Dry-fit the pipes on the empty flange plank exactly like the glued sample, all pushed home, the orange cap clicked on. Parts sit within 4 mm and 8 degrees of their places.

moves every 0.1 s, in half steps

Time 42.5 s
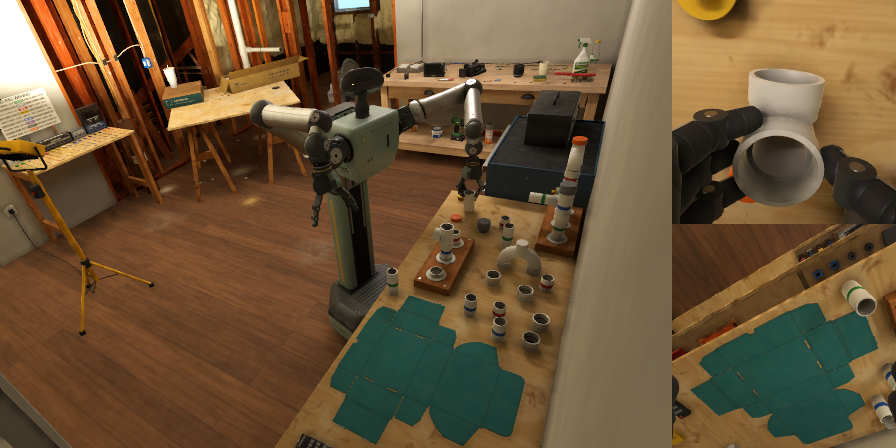C533 R473676531510599487584499555126t500425645i523574647m500574647r477574647e419607600 L626748660499600500584500446045t500529644i523479645m500467647r477474646e640648727

L461438428500448500500
L448444405500432500500
L443450394499428502500
L440454392499426502500e477468390
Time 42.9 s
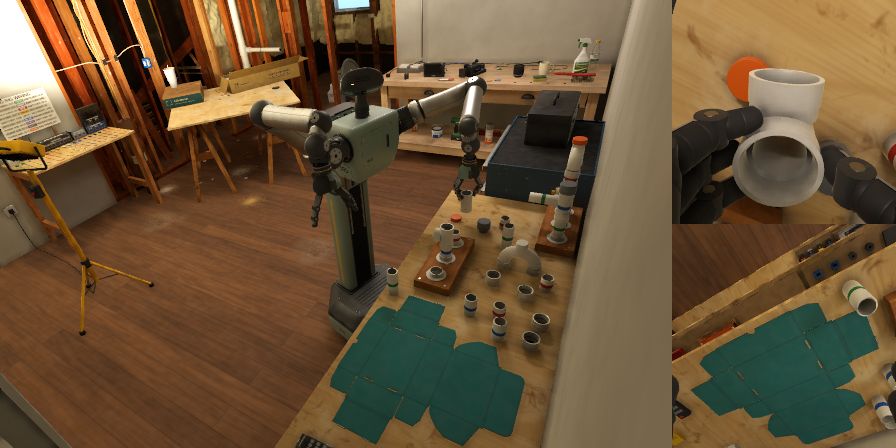C533 R472676530510599487584499555126t500425645i523574647m500574647r477574647e419607600 L615737639499600499600501493045t500529644i523479645m500467647r477474646e638641708

L440454392499426502500
L441454394499426502500e460466395
L441452394499426502500e448462398
L443452394499424502500e445474403
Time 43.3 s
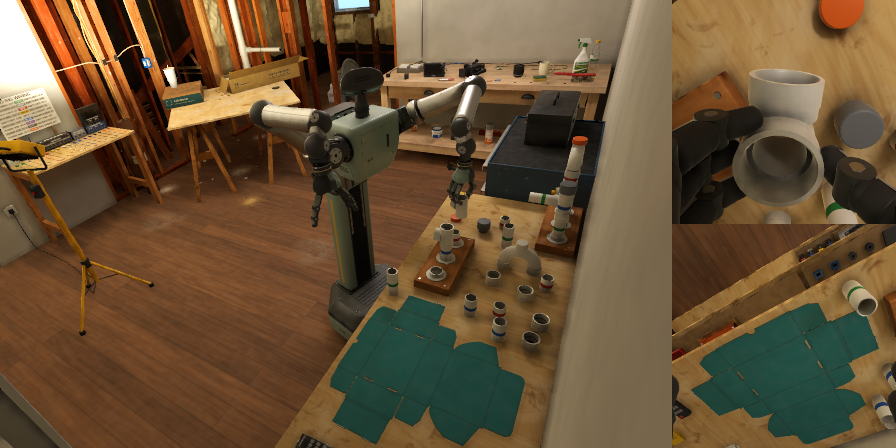C533 R472676531510599487584499555126t500425645i523574647m500574647r477574647e418607600 L603727615498600499589502546045t500529644i523479645m500467647r477474646e630633685

L443458394499422502500e438476407
L447470401499426502500e438484414
L455484415498434501500e447502424
L467510443498456501500e465518443
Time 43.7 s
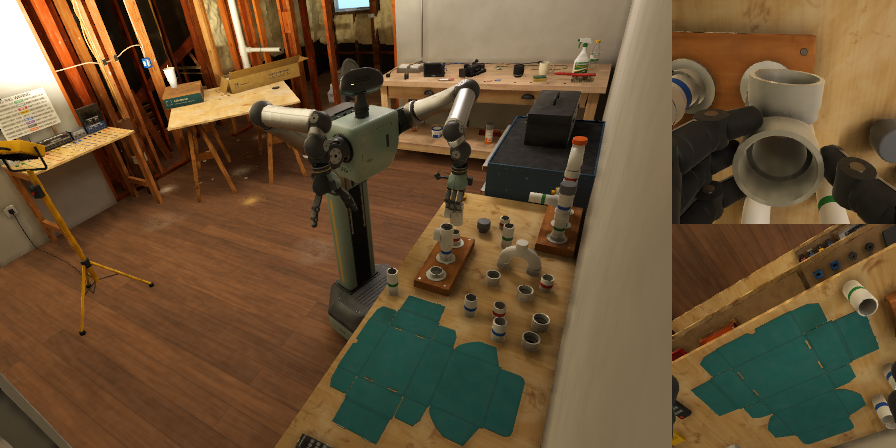C533 R472676530510599487584499555126t500425645i523574647m500574647r477574647e418607600 L592722594498600498555503584045t500529644i523479645m500467647r477474646e617630666

L483530470e483524463
L495528489e494518481
hold
hold
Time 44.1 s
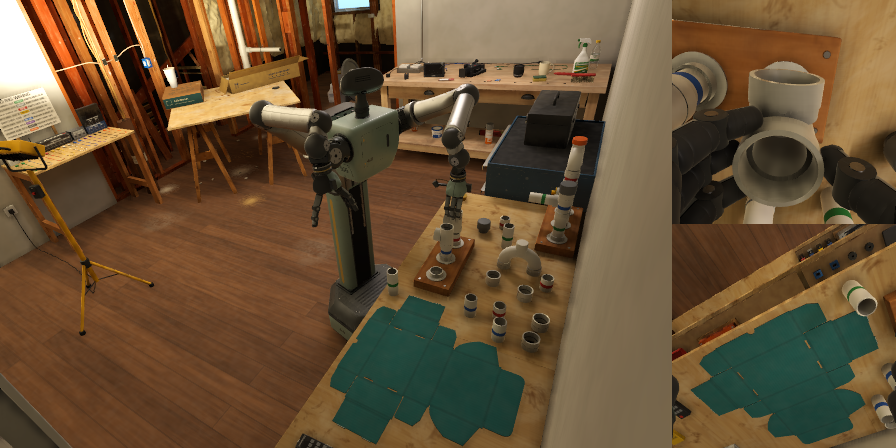C533 R472676531510599487584499555126t500425645i523574647m500574647r477574647e418607600 L591727591498600497552503585045t500529644i523479645m500467647r477474646e615633661

hold
hold
hold
hold
L504498505
